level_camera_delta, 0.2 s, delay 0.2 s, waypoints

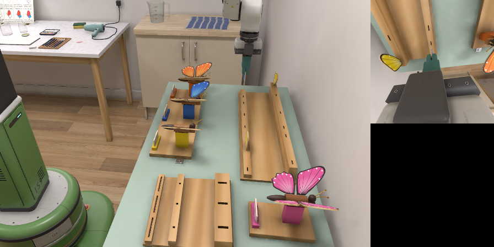R 226 506 1109, -2 100 -4, -100 -1 9, 2. Base. Camera 638, -1 56 83, 100 2 0

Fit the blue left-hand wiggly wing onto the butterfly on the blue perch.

R480440500494485508498 B500500500
